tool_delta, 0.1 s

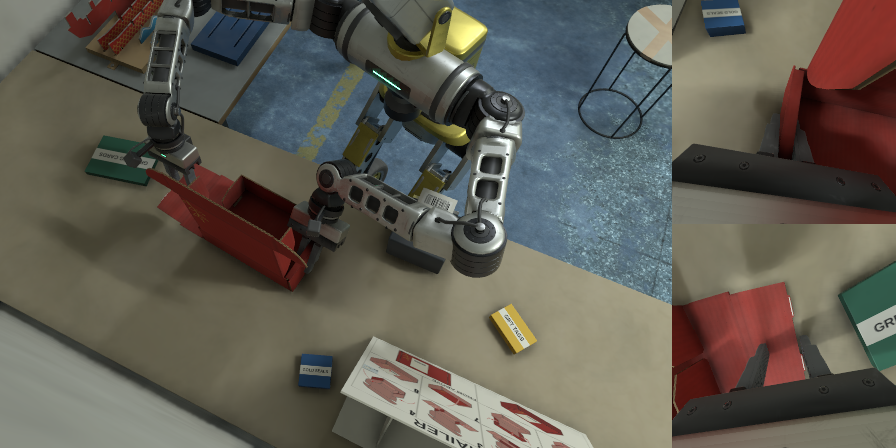R -359 974 579, -2 98 -19, -85 9 53, 44. L -76 963 372, -33 77 -55, -85 1 52, 13. Base. Camera 990, -1 90 43, 100 1 0

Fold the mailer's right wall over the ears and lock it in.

R500497504500500500501 L496501508500500500487 B500500500
